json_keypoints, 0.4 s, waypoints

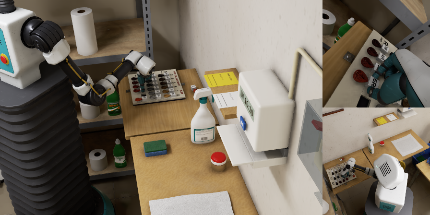R 497 -228 854, 1 4 -100, 72 70 3, 8, tips 15 29 124, 16 61 126, 7 44 63, -10 42 56, -22 41 51. Base. Camera -986 -1447 2092, 65 49 -58, 57 -82 -5
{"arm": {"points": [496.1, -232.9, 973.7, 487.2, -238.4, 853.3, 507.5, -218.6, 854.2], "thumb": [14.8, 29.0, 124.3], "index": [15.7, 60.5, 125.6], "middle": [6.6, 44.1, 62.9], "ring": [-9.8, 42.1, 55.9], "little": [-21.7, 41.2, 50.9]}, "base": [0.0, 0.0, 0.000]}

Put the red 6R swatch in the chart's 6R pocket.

{"arm": {"points": [494.2, -235.6, 973.0, 483.4, -242.9, 852.5, 507.6, -219.3, 853.7], "thumb": [14.8, 24.0, 124.2], "index": [15.5, 65.0, 125.9], "middle": [6.6, 44.2, 62.9], "ring": [-9.7, 42.2, 55.9], "little": [-21.3, 41.2, 50.9]}}
